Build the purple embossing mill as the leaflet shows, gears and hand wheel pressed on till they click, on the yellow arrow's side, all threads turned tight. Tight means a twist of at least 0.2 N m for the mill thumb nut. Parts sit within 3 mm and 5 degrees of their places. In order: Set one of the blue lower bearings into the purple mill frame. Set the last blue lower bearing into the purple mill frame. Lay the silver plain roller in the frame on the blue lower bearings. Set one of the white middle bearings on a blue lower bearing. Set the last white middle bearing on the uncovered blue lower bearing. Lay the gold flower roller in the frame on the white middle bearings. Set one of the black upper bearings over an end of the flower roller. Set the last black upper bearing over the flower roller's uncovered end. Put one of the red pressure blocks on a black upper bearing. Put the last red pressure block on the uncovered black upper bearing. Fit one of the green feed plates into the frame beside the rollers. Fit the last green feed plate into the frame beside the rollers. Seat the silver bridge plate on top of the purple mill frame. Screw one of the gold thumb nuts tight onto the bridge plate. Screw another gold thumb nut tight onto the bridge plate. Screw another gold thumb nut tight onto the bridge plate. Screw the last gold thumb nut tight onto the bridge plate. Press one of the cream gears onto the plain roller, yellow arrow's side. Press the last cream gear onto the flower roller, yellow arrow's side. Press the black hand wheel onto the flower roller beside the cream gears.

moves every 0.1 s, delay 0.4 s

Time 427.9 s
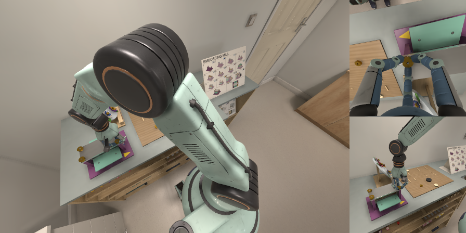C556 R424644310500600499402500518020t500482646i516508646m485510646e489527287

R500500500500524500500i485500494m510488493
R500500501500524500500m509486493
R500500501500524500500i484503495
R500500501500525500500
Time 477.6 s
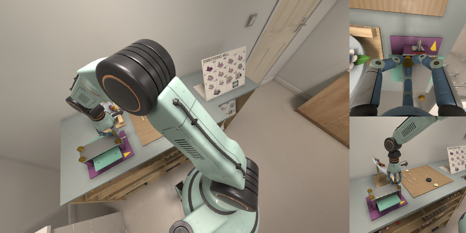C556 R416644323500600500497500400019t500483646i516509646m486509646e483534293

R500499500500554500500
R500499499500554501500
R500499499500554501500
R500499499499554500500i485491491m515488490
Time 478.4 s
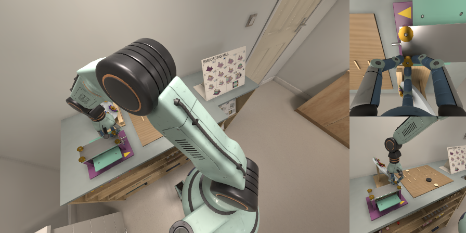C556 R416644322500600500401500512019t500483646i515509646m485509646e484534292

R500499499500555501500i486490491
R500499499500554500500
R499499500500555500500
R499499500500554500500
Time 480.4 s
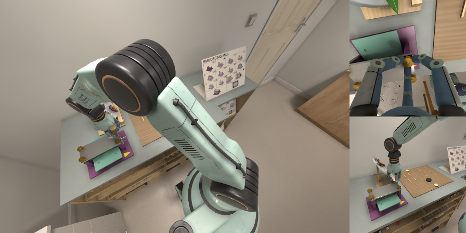C556 R416644322501600500599499484019t500483646i516509646m485508646e483534292

Rt500495500i504503500
hold
R500500500500496500500
R500500500500477500500
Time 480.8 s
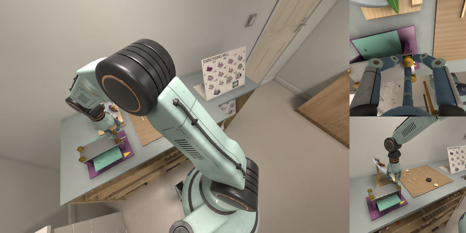C556 R416644322501600500599499484028t500478646i519511646m482511646e483534292

R500500500500457500500
R500500500500447500500
R500500500500446500500
R500500500500446500500
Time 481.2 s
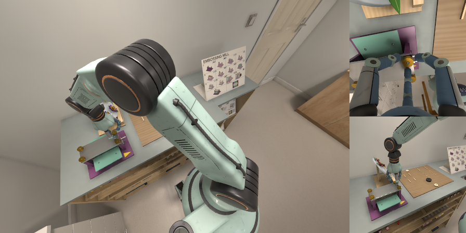C556 R416644322501600500600499491036t500474646i523513646m478513647e483534292

R500500500500446500500
R500500500500446500500
R500500500500445500500
R500500501500447500500
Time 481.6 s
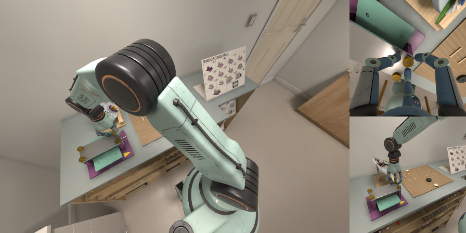C556 R416644322501600500576499564036t500474646i523513646m478513647e483534292

R500500501500446500500
R500500500500445500500
R500500500500446500500
R500500500500446500500
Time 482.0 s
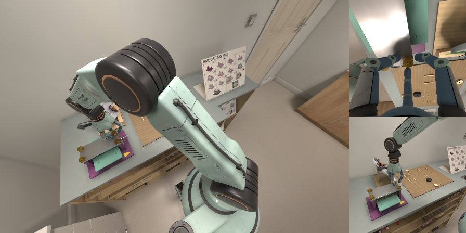C556 R416644322500600500505500600036t500474646i523513646m478513647e483534292

R500500500500446500500
R500500500500446500500
R500500500500445500500
R500500500500446500500
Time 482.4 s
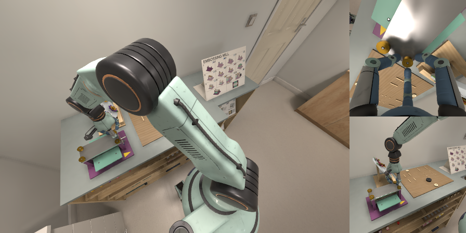C556 R416643323500600500429500571036t500474646i523513646m477513647e484534292

R500500500500447500500
R500500500501445500500
R500500500501445500500
R500500499500446499500
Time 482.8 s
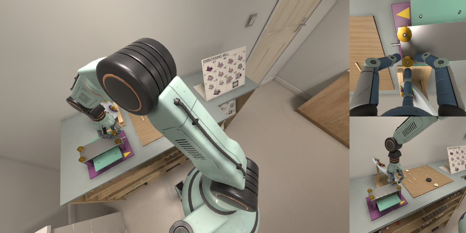C556 R416643323499600500400499496036t500474646i523513646m477513647e484534293

R500500500500446499500
R500500500500446500500
R500500500500445500500
R500500500500445500500
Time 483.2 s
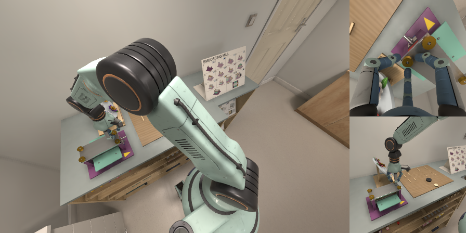C556 R416643323500600500436500423036t500474646i523513646m477513647e484534293

R500500500500446500500
R500500500500446500500
R500500500500450500500
R500500500500469500500
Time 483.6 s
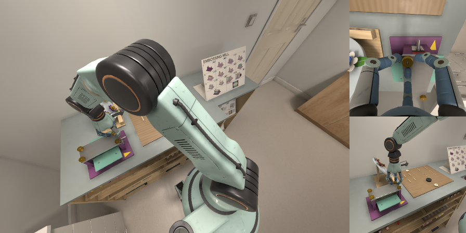C556 R416644322501600499513499401036t500474646i523513646m477513647e483534293

R500500500500490500500
hold
hold
hold
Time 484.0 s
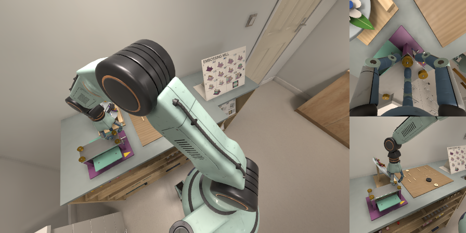C556 R416644322501600500578499437036t500474646i523513646m478513647e483534292

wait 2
Rt500504500i496498500m504498500
R499500501
R499500501500500501500t500504500i496498500m504497500
Rt500504500i496498500m504497500
Rt500504500i496498500m504497500
R500500500501503500500t500504500i496498500m504498500
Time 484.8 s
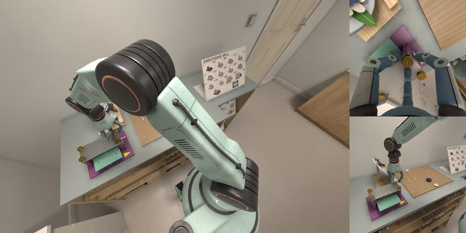C556 R416644322501600500580499440035t500475646i522513646m478513647e483534292

R500500500501520500500t500504500i501500500m501500500
R500500500500538500500t500502499i497498498m504498498
R500500500499547500500t500505497i490495495m509494495
R500500500500548500500t500509495i485493492m513490492
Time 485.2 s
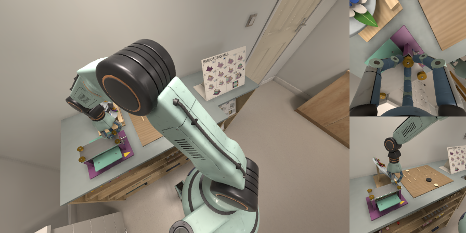C556 R416644323500600500580500440024t500481646i518510647m483510647e483534293

R500500500500548500500i485493493m513490493
R500499500500548500500
R500499501500549500500t500509496i486494494
R499499500500548500500m512491493
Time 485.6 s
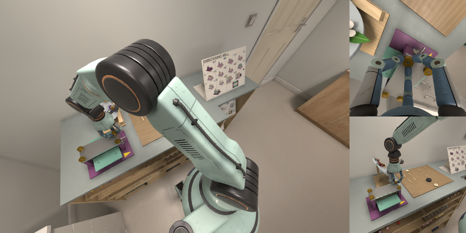C556 R416644323500600500543500410022t500482646i518509646m485510647e483534293

R500499500500547500500
R500499500500548500500
R500499500500548500500
R500499500500548500500
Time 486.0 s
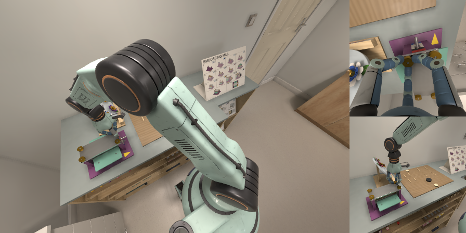C556 R416644323501600500471500404020t500483646i516509646m485509646e483534293

R500499500500548501500
R499499500500546501500m511490493
R499499500500538500500
R500499500500529500500
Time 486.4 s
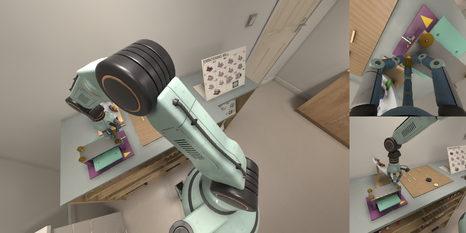C556 R416644323501600500415501448020t500482646i516509646m485509646e483534292

R500499500500525500500t500509496i489496495m510493495
R500499500500524500500t500507497i492497496m508494496
R500499500500524500500
R500500500500524500500
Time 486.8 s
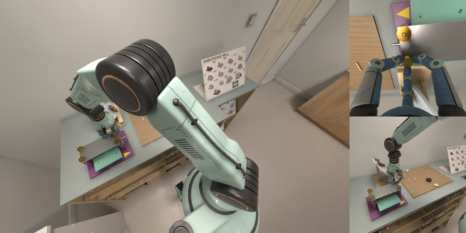C556 R416644323500600500401500512020t500482646i516509646m485508646e483534292

R500500500500524501500
R500499500500525501500
R500499500500524500500
R499500500500524500500
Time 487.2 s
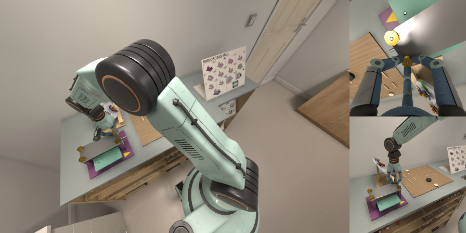C556 R416644323500600500412500548020t500481646i515509646m484508647e483534292

R499500500500524500500
R500499500500524500500
R500499500500524500500t500509496i491495496m510492494
R500499500500524500500i493495497m509493495
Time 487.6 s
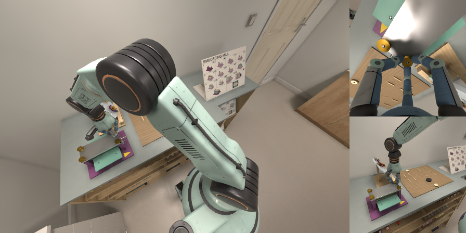C556 R416644323500600500436500576020t500481646i515509646m484508647e483534292

R499499500500524501500t500508497i494496497m508493495
R499500500500525501500t500509496i492496496m509492494
R499500500500525500500t500510495i490495495m510491493
R499499499500524500500t500511495i488495495m511489493
